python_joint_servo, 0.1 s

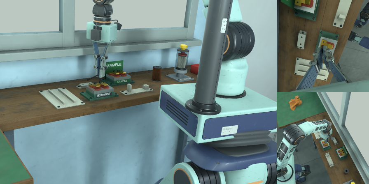R joints -18 28 18 109 -13 45 -89, 423 249 89, 1 0 -100, -74 -68 0, 4. Torso joints 316. Camera -705 610 454, 85 -40 -35, -39 -92 8
arm.servo_j([-0.316, 0.494, 0.314, 1.894, -0.222, 0.782, -1.560])
arm.gripper.move(0.004)
torso.move(0.316)

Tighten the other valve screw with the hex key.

arm.servo_j([-0.444, 0.485, 0.158, 1.891, -0.122, 0.767, -1.118])
arm.gripper.move(0.000)
